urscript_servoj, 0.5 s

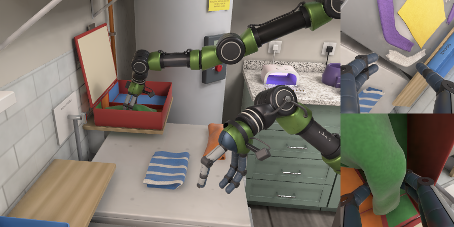R joints 1 56 29 -20 -71 -79, 819 -224 93, 29 35 -89, -2 93 36, 25, tips 0 -40 145, 12 1 146, -12 3 147. L joints -1 -13 139 -41 -69 -145, 463 324 194, 36 31 -88, 68 56 47, 69, tips 0 43 145, 12 -42 147, -12 -43 147. Torso joints 670. Base. Camera 501 887 628, 11 -90 -42, -99 -13 1
servoj([0.0228, 0.9809, 0.5066, -0.3513, -1.2476, -1.3812]) # right
rq_move(204) # right
set_thumb([0.000, -0.040, 0.145]) # right
set_index([0.012, 0.001, 0.146]) # right
set_middle([-0.012, 0.003, 0.147]) # right
servoj([-0.0205, -0.2290, 2.4260, -0.7107, -1.2124, -2.5381]) # left
rq_move(116) # left
set_thumb([0.000, 0.043, 0.145]) # left
set_index([0.012, -0.042, 0.147]) # left
set_middle([-0.012, -0.043, 0.147]) # left
set_torso([0.670])
set_base([0.000, 0.000, 0.0000])

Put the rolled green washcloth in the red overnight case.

servoj([0.0281, 0.9750, 0.5220, -0.3500, -1.2544, -1.3894]) # right
rq_move(184) # right
set_thumb([0.000, -0.023, 0.145]) # right
set_index([0.012, 0.029, 0.146]) # right
set_middle([-0.012, 0.029, 0.146]) # right
rq_move(115) # left
set_index([0.012, -0.043, 0.147]) # left
set_base([0.000, 0.000, -0.0002])
